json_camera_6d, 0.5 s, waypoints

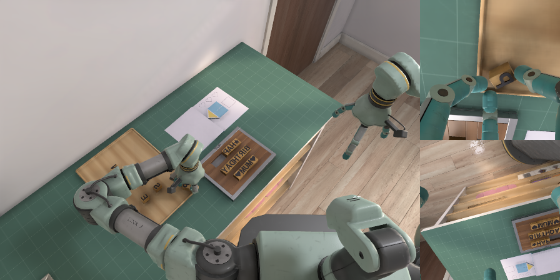R 415 -17 894, -1 54 84, -100 -2 0, 142, tips 0 -82 147, 71 41 147, -71 41 147. L -66 157 1099, -1 54 84, -99 -11 6, 26, tips 0 40 147, 10 -6 147, -10 -5 146. Base. Camera 1046, 1 -54 -84
{"right": {"position": [0.415, -0.017, 0.894], "rotation": [-0.013, 0.839, -0.544, -1.000, -0.016, 0.000], "gripper": 0.142, "thumb": [0.000, -0.082, 0.147], "index": [0.071, 0.041, 0.147], "middle": [-0.071, 0.041, 0.147]}, "left": {"position": [-0.066, 0.157, 1.099], "rotation": [-0.130, 0.832, -0.539, -0.991, -0.114, 0.064], "gripper": 0.026, "thumb": [0.000, 0.040, 0.147], "index": [0.010, -0.006, 0.147], "middle": [-0.010, -0.005, 0.146]}, "base": [0.000, 0.000, 0.000]}

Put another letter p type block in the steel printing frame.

{"right": {"position": [0.416, -0.017, 0.895], "rotation": [-0.013, 0.839, -0.545, -1.000, -0.016, 0.000], "gripper": 0.142, "thumb": [0.000, -0.082, 0.147], "index": [0.071, 0.041, 0.147], "middle": [-0.071, 0.041, 0.147]}, "left": {"position": [-0.066, 0.161, 1.105], "rotation": [-0.132, 0.834, -0.536, -0.991, -0.116, 0.063], "gripper": 0.026, "thumb": [0.000, 0.040, 0.147], "index": [0.010, -0.007, 0.147], "middle": [-0.010, -0.005, 0.146]}, "base": [0.000, 0.000, -0.001]}
